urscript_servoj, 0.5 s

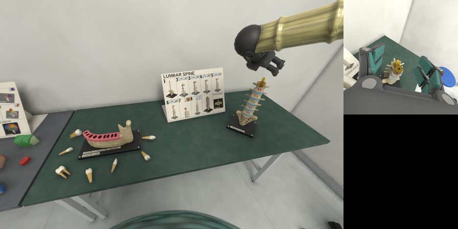R joints 166 43 22 122 -106 -90 113, 655 -473 378, 40 -77 -50, -89 -46 1, 85. Torso joints 502. Base. Head -6 40. Camera 134 -9 580, 76 -8 -65, -10 -99 0
servoj([2.9048, 0.7574, 0.3906, 2.1354, -1.8578, -1.5712, 1.9769])
rq_move(61)
set_torso([0.502])
set_base([0.000, 0.000, 0.0000])
set_head([-0.1004, 0.7011])

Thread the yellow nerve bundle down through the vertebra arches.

servoj([2.8559, 0.9009, 0.5921, 2.0216, -1.6082, -1.6529, 1.8049])
set_torso([0.503])
set_base([0.000, 0.000, 0.0002])
